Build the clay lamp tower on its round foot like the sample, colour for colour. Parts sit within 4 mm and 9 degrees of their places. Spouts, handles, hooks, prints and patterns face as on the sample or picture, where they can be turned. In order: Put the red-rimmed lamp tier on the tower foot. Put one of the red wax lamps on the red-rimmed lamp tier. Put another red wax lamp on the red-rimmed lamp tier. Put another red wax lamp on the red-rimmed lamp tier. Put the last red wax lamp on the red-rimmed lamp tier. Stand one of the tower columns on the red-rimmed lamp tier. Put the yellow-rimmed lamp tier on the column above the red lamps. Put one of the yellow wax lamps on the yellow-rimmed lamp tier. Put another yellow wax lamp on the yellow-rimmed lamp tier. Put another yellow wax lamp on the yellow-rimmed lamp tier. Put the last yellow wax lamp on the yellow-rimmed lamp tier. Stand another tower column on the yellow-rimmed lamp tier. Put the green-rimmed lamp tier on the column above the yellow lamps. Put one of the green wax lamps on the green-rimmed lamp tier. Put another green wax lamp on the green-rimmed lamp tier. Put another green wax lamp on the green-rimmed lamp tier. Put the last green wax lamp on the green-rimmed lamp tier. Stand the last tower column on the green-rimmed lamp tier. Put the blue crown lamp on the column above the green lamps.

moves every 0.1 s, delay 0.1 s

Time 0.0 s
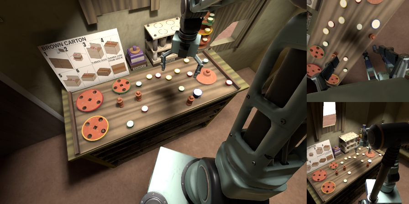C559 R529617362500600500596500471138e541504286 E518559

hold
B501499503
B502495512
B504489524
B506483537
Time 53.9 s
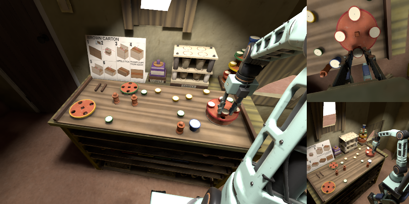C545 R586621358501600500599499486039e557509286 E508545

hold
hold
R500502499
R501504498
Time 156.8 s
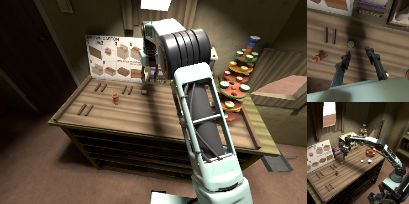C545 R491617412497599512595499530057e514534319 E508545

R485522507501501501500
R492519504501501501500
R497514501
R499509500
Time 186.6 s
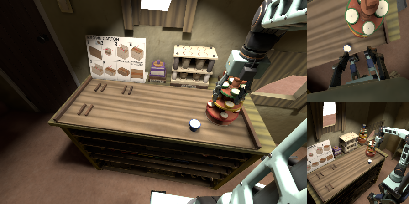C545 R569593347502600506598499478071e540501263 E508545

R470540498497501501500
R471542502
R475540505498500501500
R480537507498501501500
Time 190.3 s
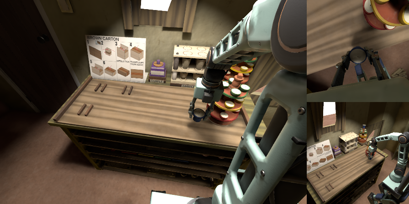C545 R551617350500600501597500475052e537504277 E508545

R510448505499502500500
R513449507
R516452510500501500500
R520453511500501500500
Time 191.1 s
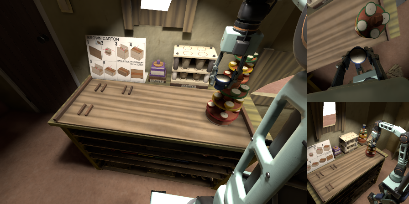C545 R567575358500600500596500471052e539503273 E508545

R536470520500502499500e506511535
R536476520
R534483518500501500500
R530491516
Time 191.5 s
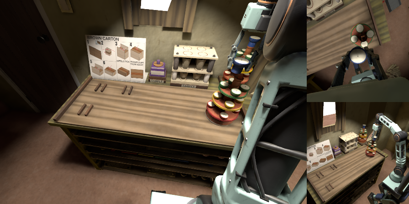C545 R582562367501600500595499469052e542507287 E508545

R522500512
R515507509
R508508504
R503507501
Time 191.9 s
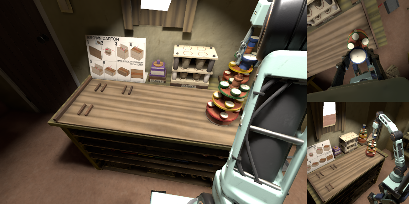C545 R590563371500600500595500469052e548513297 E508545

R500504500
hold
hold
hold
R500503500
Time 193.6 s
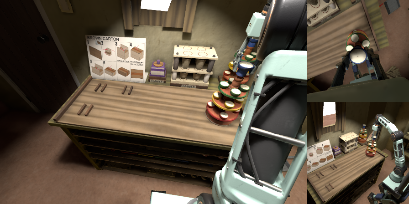C545 R591571372501600501595499468052e547512296 E508545

R500500500500509500500
R500500500500514500500
R500500500500517501500
R500500500500517500500
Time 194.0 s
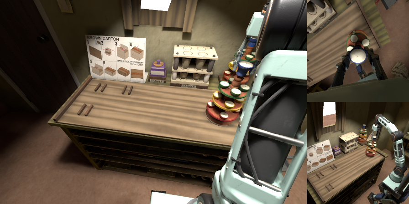C545 R590571372501600501589499454052e546512296 E508545

R500500500500517500500
R499500500500516500500
R500502500500511500500
R500505500500506500500
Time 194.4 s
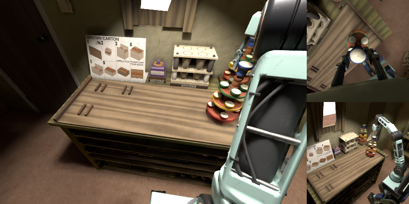C545 R590571372501600500575499434052e545512297 E508545

hold
hold
R500502500499501501500
R500500500499504501500
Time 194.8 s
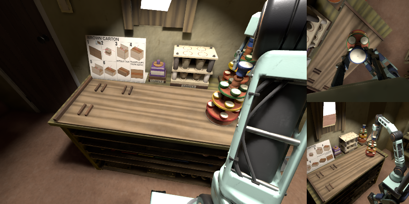C545 R590571372501600501572500431052e545512297 E508545

R500499500500509500500
R500499500500514500500
R500499500500517500500
R500500500500518500500
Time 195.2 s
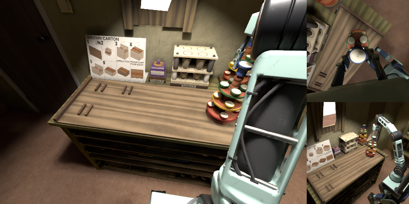C545 R590571372501600500560500420052e545512297 E508545

R500500500500518500500
R500500500500516500500
R500502501500511500500
R500504500500506500500
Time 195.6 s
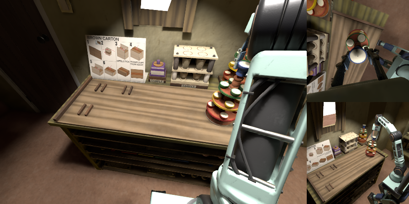C545 R590571372501600500538500408052e544513298 E508545

hold
hold
hold
R500501500
R500504500
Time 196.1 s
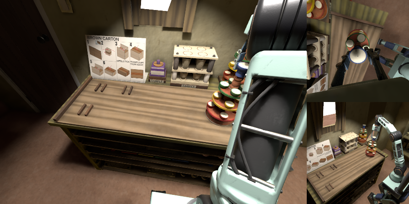C545 R590572372500600500535500406052e544513298 E508545

R500506500
R500505500
R500504500
hold
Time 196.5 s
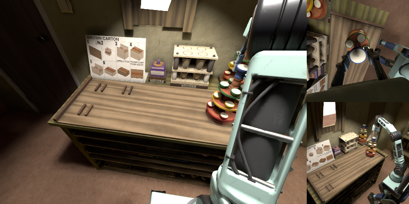C545 R590574372500600500535500406052e544513298 E508545

R500501500
hold
hold
R500501500500500500513
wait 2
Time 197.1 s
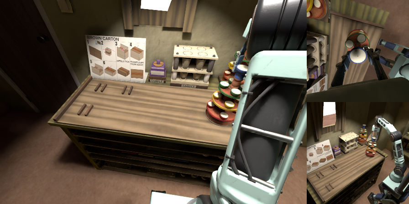C545 R590575372500600500535500406054e544513298 E508545

hold
hold
hold
R500495500
R500489500
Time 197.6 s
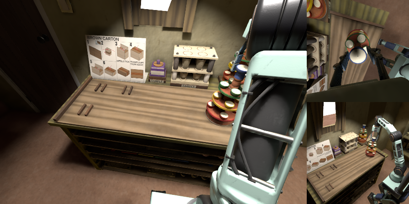C545 R590575372500600500535500406066e544513298 E508545

R500481500
R500476500
R498477499501500499500
R494482497501500498524
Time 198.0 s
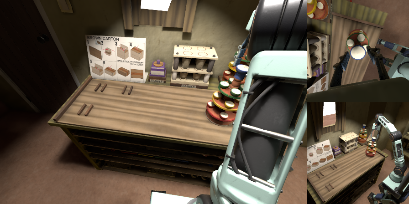C545 R590567372501600500535500406066e545513298 E508545

R484487492501499496500
R474492488502498495500
R463495483502497495500
R457499480502497494500
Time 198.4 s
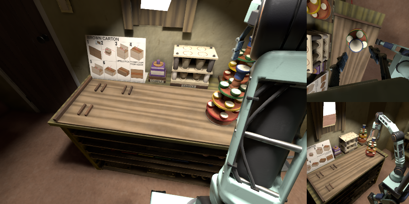C545 R584562369506600502537500407088e540509290 E508545

R455502479503497493500
R457503480503497494500
R463504482502497495500
R469506485501498495500
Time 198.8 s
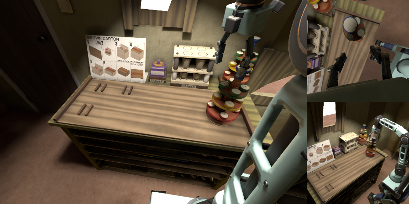C545 R565562360515599508541501409090e537502269 E508545

R474506488501499497500
R480506491
R489506495
R495506498
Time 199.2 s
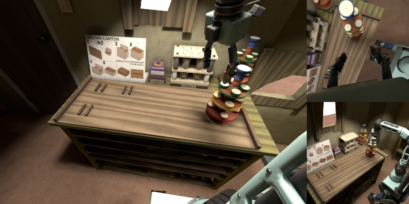C545 R554565354520597510543500410090e538501260 E508545

R498504499
hold
R500500500
hold
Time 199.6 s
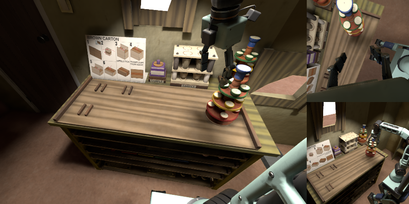C545 R552566353520598510543500410090e538501259 E508545

hold
hold
hold
hold
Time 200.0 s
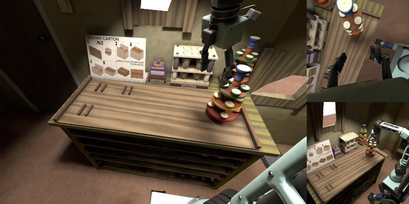C545 R552566353519598509543500410090e538501259 E508545

hold
hold
hold
hold
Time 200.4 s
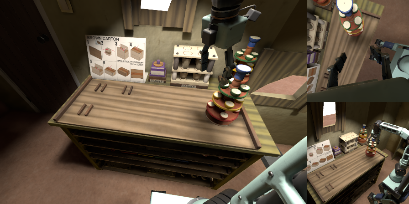C545 R552566353519598509543500410090e538501259 E508545

done
